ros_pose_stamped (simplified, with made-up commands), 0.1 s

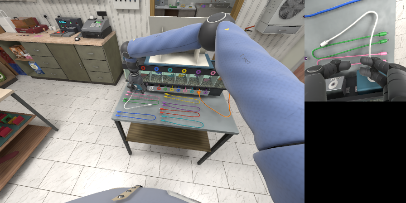R 809 214 80, 11 -2 -99, 28 96 1, 21, tips 0 -22 159, 15 21 160, -15 21 160. Base. Camera 137 9 704, 68 9 -73, 13 -99 0
pose: {position: {x: 0.8085, y: 0.2136, z: 0.0796}, orientation: {x: 0.142, y: 0.988, z: -0.002, w: 0.056}}
gripper: {position: 0.0213}
thumb: {thumb_x: 0.0000, thumb_y: -0.0225, thumb_z: 0.1585}
index: {index_x: 0.0152, index_y: 0.0212, index_z: 0.1597}
middle: {middle_x: -0.0152, middle_y: 0.0215, middle_z: 0.1600}
base: {forward: 0.0000, left: 0.0000, turn_left: 0.000}

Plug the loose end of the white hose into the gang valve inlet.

pose: {position: {x: 0.7784, y: 0.1803, z: 0.0687}, orientation: {x: 0.261, y: 0.964, z: -0.010, w: 0.051}}
gripper: {position: 0.0212}
thumb: {thumb_x: 0.0000, thumb_y: -0.0231, thumb_z: 0.1589}
index: {index_x: 0.0152, index_y: 0.0216, index_z: 0.1599}
middle: {middle_x: -0.0152, middle_y: 0.0211, middle_z: 0.1599}
base: {forward: 0.0001, left: 0.0000, turn_left: 0.000}
